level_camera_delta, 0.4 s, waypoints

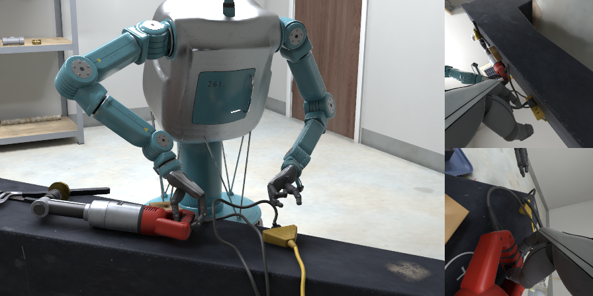R -94 642 1554, -12 88 -45, 99 11 -6, 26, tips 17 24 124, 22 65 125, 9 64 125. L 198 656 1744, 29 30 -91, 95 -3 30, 26, tips 15 -18 125, 15 -76 125, 6 -44 74. Camera 1101, 0 27 96, 100 0 0

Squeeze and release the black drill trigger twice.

R499500500500499500491t500499500i500501500m500501500 L500500500500500500499t501501500i500501501m499500499
